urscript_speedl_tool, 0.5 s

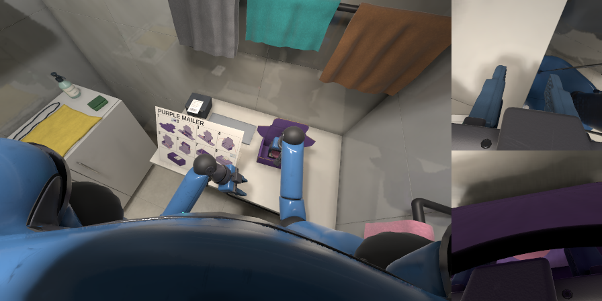R 259 713 379, 8 97 24, 95 0 -30, 72. L 69 657 185, 60 79 -9, -13 -1 -99, 46. Base. Camera 756, 0 88 47, 100 0 0

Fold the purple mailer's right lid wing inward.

speedl(in_tool([-0.002, 0.046, -0.123, 0.17, 0.10, -0.51]), a=5) # right
rq_move(60) # right
speedl(in_tool([0.000, 0.000, 0.000, 0.00, 0.00, 0.00]), a=5) # left
rq_move(131) # left
set_base([0.000, 0.000, 0.000])
